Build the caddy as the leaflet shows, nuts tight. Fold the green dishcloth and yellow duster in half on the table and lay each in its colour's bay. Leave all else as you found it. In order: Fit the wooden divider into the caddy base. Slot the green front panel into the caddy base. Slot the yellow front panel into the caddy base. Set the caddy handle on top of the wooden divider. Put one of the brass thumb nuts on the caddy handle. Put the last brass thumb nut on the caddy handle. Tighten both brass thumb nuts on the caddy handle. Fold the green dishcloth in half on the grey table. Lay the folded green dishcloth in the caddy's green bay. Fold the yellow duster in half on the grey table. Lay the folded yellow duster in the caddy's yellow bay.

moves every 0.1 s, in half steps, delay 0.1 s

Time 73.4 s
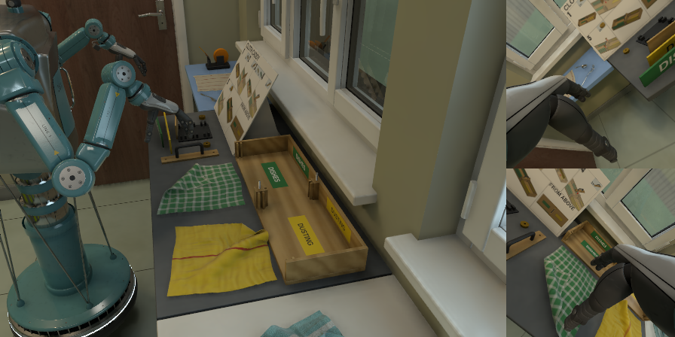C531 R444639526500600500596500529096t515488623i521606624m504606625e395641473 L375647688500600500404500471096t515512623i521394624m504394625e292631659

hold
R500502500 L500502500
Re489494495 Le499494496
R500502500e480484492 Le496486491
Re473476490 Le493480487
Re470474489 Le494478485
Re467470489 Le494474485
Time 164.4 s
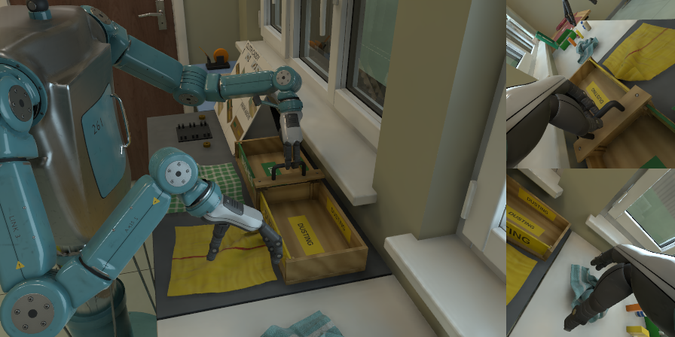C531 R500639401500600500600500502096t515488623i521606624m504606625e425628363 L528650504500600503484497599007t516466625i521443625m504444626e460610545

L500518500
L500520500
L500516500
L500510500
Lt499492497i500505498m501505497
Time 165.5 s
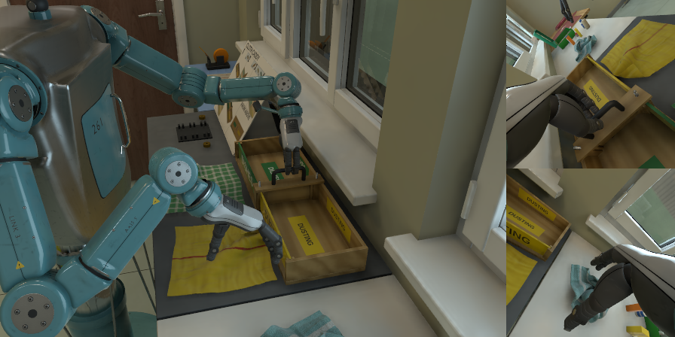C531 R500639401500600500600500502096t515488623i521606624m504606625e425628363 L528655504500600503484497599011t515468625i521441625m504442625e460611545

Lt500509500i500490500m500488500
Lt500507500m500491500
Lt500504499
hold
hold
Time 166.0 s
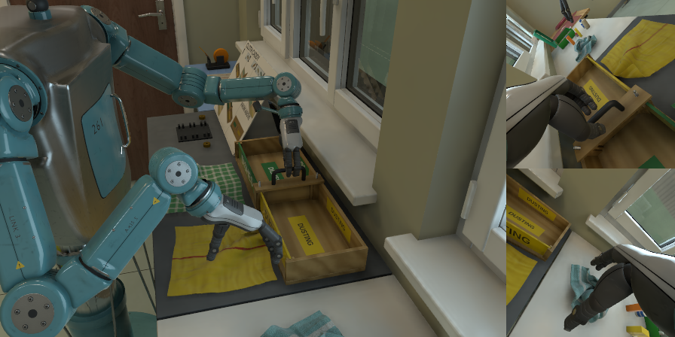C531 R500639401500600500600500502096t515488623i521606624m504606625e425628363 L528655504500600503484497599030t515476625i521431625m504431625e460611545

hold
hold
L500484500
L498466501t500503501i500497501m500496500
L489450513500498500500i500496501
L478448531500492500500t500503500i500497500
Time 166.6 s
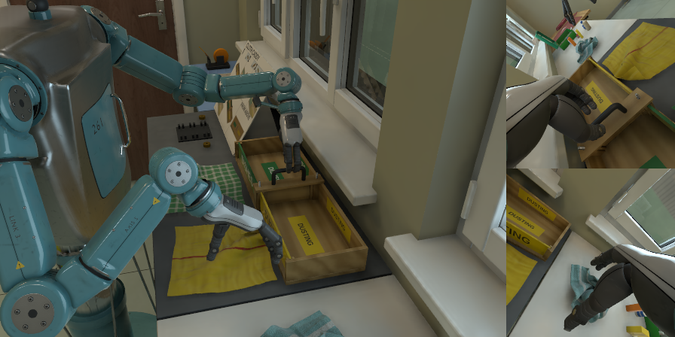C531 R500639401500600500600500502096t515488623i521606624m504606625e425628363 L528650504500600503484498599034t515478624i521429626m504429625e460610545

L461472555500484500500
L446500576498478501500
L439518586498476501500
L438520589498474501500
L439520586500474500500
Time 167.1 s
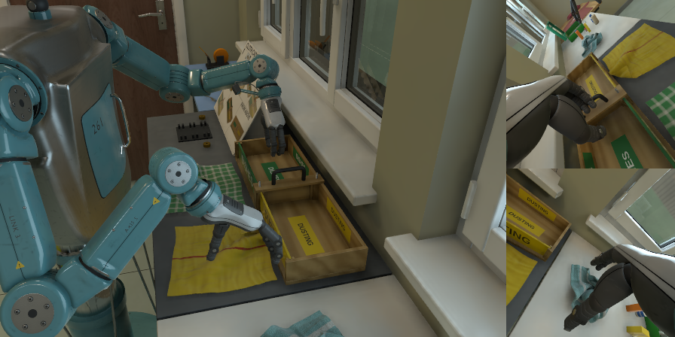C531 R500639401500600500600500502096t515488623i521606624m504606625e425628363 L516647522500600502468498595038t515480624i521427625m504427626e447613560

L439520586500476500500
L439520586500476500500
L439520586498476501500e408490544
L439520586498474501500e409488538
L439520586500474500500e410482532
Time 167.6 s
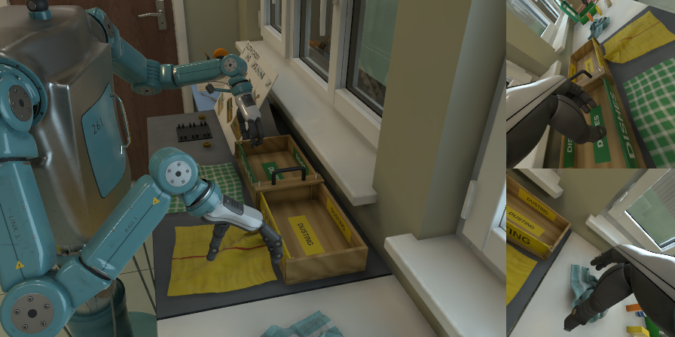C531 R500639401500600500600500502096t515488623i521606624m504606625e425628363 L499652544500600501447499585038t515480624i521427625m504427626e422613575

L439520586501476502500e413480526
L437520587501476502500e417482515
L436522585500476500500
L437522584500474500500
L437522584500474500500
